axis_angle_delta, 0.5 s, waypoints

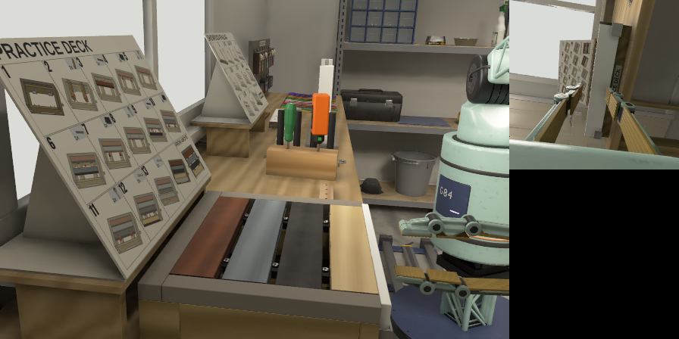R 722 537 77, 87 -49 1, 0 0 -100, 61. Base. Camera 1185 1057 388, -35 -89 -28, -93 36 3

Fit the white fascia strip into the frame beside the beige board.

position: -2.6 1.4 4.3; rotation: 0.00 0.00 -1.00 0.5; gripper: 9.0
base: 0.0 0.0 0.0
